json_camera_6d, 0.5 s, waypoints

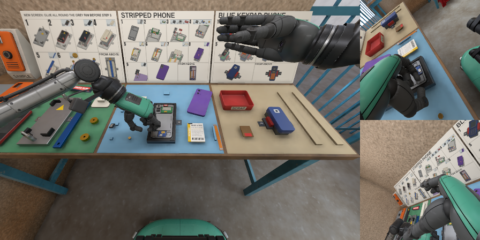R 99 -175 256, -100 1 1, 1 -70 71, 96, tips 15 -12 123, 21 106 124, 4 106 125, -13 107 122, -28 104 102. L -113 37 438, 0 73 68, -100 0 1, 6, tips 17 -32 107, 18 -62 108, 6 -44 73, -10 -40 63, -22 -39 57. Base. Head 0 38. Camera 1220, 0 -64 -76
{"right": {"position": [0.099, -0.175, 0.256], "rotation": [-0.014, -0.715, -0.699, 0.005, -0.699, 0.715], "gripper": 0.096, "thumb": [0.015, -0.012, 0.123], "index": [0.021, 0.106, 0.124], "middle": [0.004, 0.106, 0.125], "ring": [-0.013, 0.107, 0.122], "little": [-0.028, 0.104, 0.102]}, "left": {"position": [-0.113, 0.037, 0.438], "rotation": [-0.007, 0.683, -0.730, -1.000, -0.002, 0.007], "gripper": 0.006, "thumb": [0.017, -0.032, 0.107], "index": [0.018, -0.062, 0.108], "middle": [0.006, -0.044, 0.073], "ring": [-0.010, -0.040, 0.063], "little": [-0.022, -0.039, 0.057]}, "base": [0.000, 0.000, 0.000], "head": [0.001, 0.664]}

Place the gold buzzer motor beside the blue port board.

{"right": {"position": [0.099, -0.175, 0.256], "rotation": [-0.015, -0.715, -0.699, 0.005, -0.699, 0.715], "gripper": 0.096, "thumb": [0.015, -0.012, 0.123], "index": [0.021, 0.106, 0.124], "middle": [0.004, 0.106, 0.125], "ring": [-0.013, 0.107, 0.122], "little": [-0.028, 0.104, 0.102]}, "left": {"position": [-0.172, 0.057, 0.454], "rotation": [-0.012, 0.765, -0.643, -1.000, -0.007, 0.011], "gripper": 0.007, "thumb": [0.018, -0.032, 0.107], "index": [0.018, -0.062, 0.108], "middle": [0.006, -0.044, 0.074], "ring": [-0.010, -0.040, 0.065], "little": [-0.021, -0.039, 0.059]}, "base": [0.000, 0.000, 0.000], "head": [0.001, 0.664]}
